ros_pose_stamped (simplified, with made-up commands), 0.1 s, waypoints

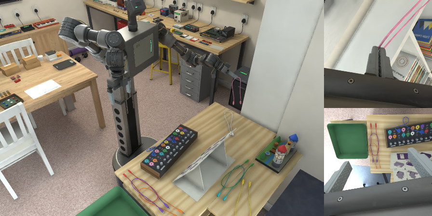R 372 -512 1388, 0 0 -100, 0 100 0, 110. L 692 314 1184, 83 25 -50, -44 84 -33, 2. Base. Camera 1124 -1244 2115, -44 65 -62, 83 55 -2
right_pose: {position: {x: 0.3719, y: -0.5123, z: 1.3880}, orientation: {x: 0.000, y: -1.000, z: 0.000, w: 0.000}}
right_gripper: {position: 0.1100}
left_pose: {position: {x: 0.6921, y: 0.3135, z: 1.1843}, orientation: {x: -0.286, y: 0.818, z: -0.025, w: 0.499}}
left_gripper: {position: 0.0017}
base: {forward: 0.0000, left: 0.0000, turn_left: 0.000}

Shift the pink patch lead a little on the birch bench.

left_pose: {position: {x: 0.6930, y: 0.3133, z: 1.2501}, orientation: {x: -0.304, y: 0.779, z: -0.035, w: 0.548}}
left_gripper: {position: 0.0000}
